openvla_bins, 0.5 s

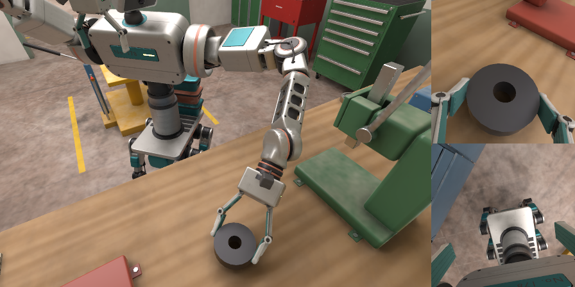R -373 -320 769, 1 73 68, -96 -17 20, 144. L 47 239 540, -44 89 -7, -83 -38 42, 99. Camera 1441, -1 -73 -68

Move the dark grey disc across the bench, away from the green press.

128 128 128 128 128 128 255 123 122 128 128 130 130 158
